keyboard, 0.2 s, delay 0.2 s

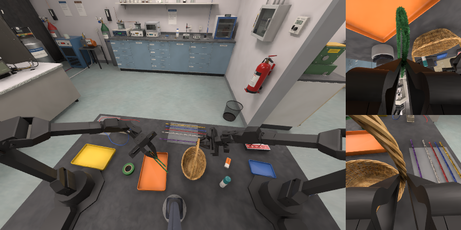R 144 569 358, -75 63 22, 19 -10 98, 9. L -83 534 261, 63 66 -41, 67 -20 72, 4. Camera 673, 0 69 72, 100 0 0

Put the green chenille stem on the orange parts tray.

R> x3 L> f21 w1 i4 e5 l2 x4
